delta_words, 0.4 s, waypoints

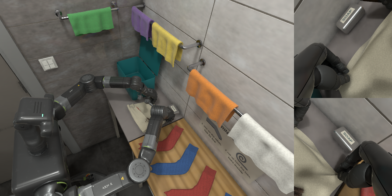R 109 876 643, -8 99 8, 72 0 70, 0, tips 12 43 124, 20 52 126, 4 55 124, -13 48 121, -27 50 110. L 33 899 797, -1 100 5, -99 0 -12, 0, tips 14 -40 125, 19 -53 126, 4 -47 126, -12 -47 122, -28 -49 109. Base. Camera 1755, 0 73 69, 100 0 0

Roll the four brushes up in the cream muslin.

R away 1 tipaway 1t505519492i500487494m500497499r500499500l500499500 L left 4 up 15 away 2 tipaway 0t503477490i500515494m501506497r500500500l500500500 B500500500
